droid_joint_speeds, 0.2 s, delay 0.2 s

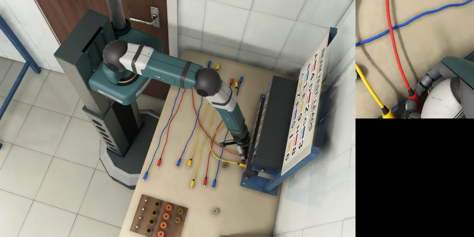R joints -7 79 79 2 -112, 646 30 852, 54 -50 -68, -16 73 -67, 1, tips 19 35 106, 18 58 107, 7 45 63. Torso joints 877. Base. Camera 575 -499 2420, -18 33 -93, 88 47 -1

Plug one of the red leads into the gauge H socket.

[-0.01, -0.04, 0.10, -0.07, 0.00, 0.97, 0.002, -0.051, 0.021, -0.009, 0.048, 0.023, 0.000, 0.000, 0.000, 0.000, 0.000, 0.000, 0.00]
